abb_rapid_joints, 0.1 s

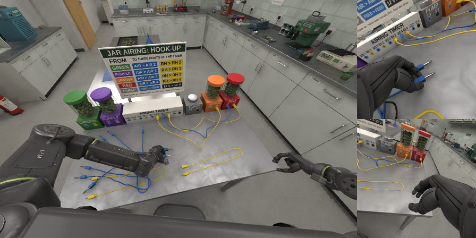R joints 63 111 -102 123 93 -12 14, 330 -403 141, 4 38 -93, 100 -9 0, 21, tips 12 22 104, 20 56 105, 5 56 105, -8 34 55, -18 33 50. L joints 64 44 -120 121 0 -66 130, 390 107 15, 5 -28 -96, -98 -19 0, 12, tips 12 -27 105, 20 -52 106, 5 -52 105, -8 -34 55, -18 -33 50. Torso joints 836. Base. Head 4 50. Camera 129 4 652, 64 4 -77, 7 -100 0
T_ROB_R: MoveAbsJ [62.9,110.7,-101.9,123.2,92.8,-11.9,13.8], vmax, fine, tool0;
T_ROB_R: g_MoveTo 21.2;
T_ROB_R: Set_thumb [12.2,22.4,104.4];
T_ROB_R: Set_index [19.7,56.0,105.2];
T_ROB_R: Set_middle [4.8,56.5,105.0];
T_ROB_R: Set_ring [-8.4,33.7,55.4];
T_ROB_R: Set_little [-18.1,32.7,50.1];
T_ROB_L: MoveAbsJ [64.3,43.6,-120.2,121.3,0.0,-66.4,130.1], vmax, fine, tool0;
T_ROB_L: g_MoveTo 12.2;
T_ROB_L: Set_thumb [12.3,-27.0,104.9];
T_ROB_L: Set_index [19.7,-51.8,105.6];
T_ROB_L: Set_middle [5.3,-51.8,105.4];
T_ROB_L: Set_ring [-8.0,-34.3,55.2];
T_ROB_L: Set_little [-17.6,-33.1,49.9];
Set_torso [835.7];
Set_base [0.0,0.0,0.0];
Set_head [3.9,50.0];

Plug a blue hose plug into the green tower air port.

T_ROB_R: MoveAbsJ [63.0,110.6,-101.9,123.2,92.9,-12.0,13.8], vmax, fine, tool0;
T_ROB_R: g_MoveTo 20.9;
T_ROB_R: Set_thumb [11.5,22.3,104.3];
T_ROB_R: Set_index [19.7,55.6,105.2];
T_ROB_R: Set_little [-17.9,32.7,50.2];
T_ROB_L: MoveAbsJ [64.2,43.5,-120.2,121.0,0.0,-66.3,130.2], vmax, fine, tool0;
T_ROB_L: g_MoveTo 0.0;
T_ROB_L: Set_thumb [12.8,-31.5,103.9];
T_ROB_L: Set_index [19.7,-47.4,105.5];
T_ROB_L: Set_middle [5.2,-47.6,105.5];
T_ROB_L: Set_ring [-8.1,-34.5,55.1];
T_ROB_L: Set_little [-17.8,-33.1,49.4];
Set_base [0.0,-0.3,0.0];
